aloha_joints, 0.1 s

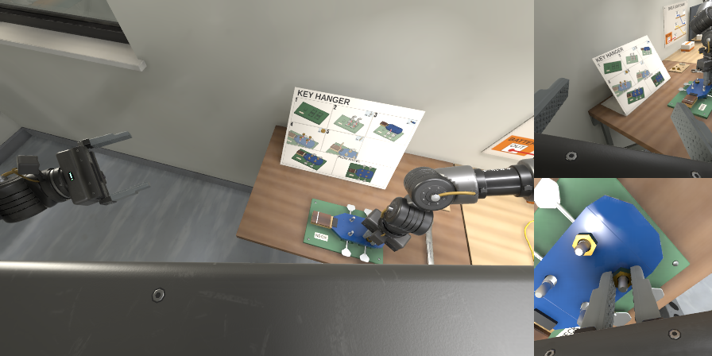R joints 69 53 -119 127 -58 -36 23, 291 -329 57, 0 0 -100, -73 -68 0, 18. L joints -30 58 23 130 -32 28 -147, 379 295 356, 47 -88 -7, -83 -41 -39, 110. Torso joints 885. Base. Camera 117 0 743, 50 0 -87, 1 -100 0
[-0.524, 1.017, 0.407, 2.264, -0.553, 0.488, -2.563, 1.00, 1.207, 0.926, -2.072, 2.209, -1.005, -0.629, 0.406, 0.16, 0.885, 0.000, 0.000, 0.000]

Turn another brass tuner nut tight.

[-0.524, 1.016, 0.405, 2.263, -0.553, 0.488, -2.566, 1.00, 1.188, 0.931, -2.046, 2.207, -1.019, -0.632, 0.899, 0.00, 0.885, 0.000, 0.000, 0.000]
